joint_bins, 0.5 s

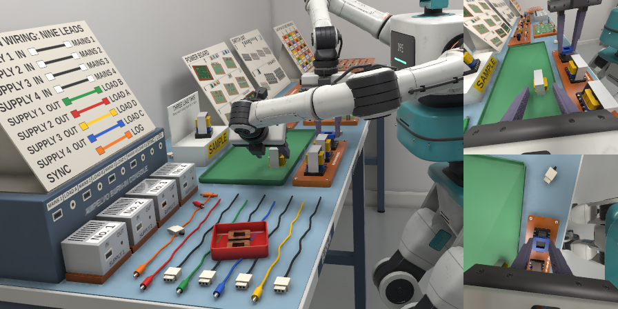R joints 124 30 -115 127 -69 68 15, 320 -99 58, 0 0 -100, -95 30 0, 41. L joints 89 35 -102 76 -30 64 -88, 483 27 50, -25 -78 -57, -95 31 0, 62. Torso joints 298. Base. Camera 546 1383 466, 3 -96 -29, -100 -1 -8

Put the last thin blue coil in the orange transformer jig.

123 126 124 129 120 123 132 62 128 128 128 128 128 128 128 123 128 128 128 128
